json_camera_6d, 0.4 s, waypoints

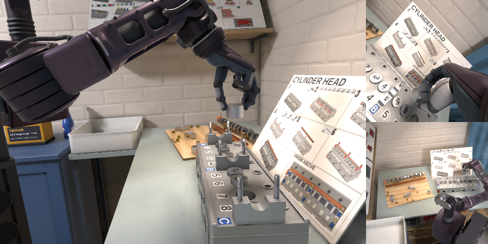R 104 -36 476, 5 98 21, 99 -8 14, 28, tips 13 18 104, 20 59 105, 5 59 105, -9 36 47, -18 35 42. Base. Camera 294, -5 -98 -21
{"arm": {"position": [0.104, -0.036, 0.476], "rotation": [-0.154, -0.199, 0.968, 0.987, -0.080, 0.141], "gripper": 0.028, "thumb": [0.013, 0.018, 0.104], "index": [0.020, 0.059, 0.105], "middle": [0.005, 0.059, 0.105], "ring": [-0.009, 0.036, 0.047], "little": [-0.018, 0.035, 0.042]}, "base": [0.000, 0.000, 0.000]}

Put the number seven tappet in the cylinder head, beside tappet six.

{"arm": {"position": [0.107, 0.015, 0.407], "rotation": [-0.093, -0.193, 0.977, 0.994, -0.071, 0.081], "gripper": 0.013, "thumb": [0.014, 0.034, 0.100], "index": [0.019, 0.051, 0.103], "middle": [0.005, 0.051, 0.103], "ring": [-0.008, 0.036, 0.047], "little": [-0.018, 0.035, 0.042]}, "base": [0.000, 0.000, 0.000]}
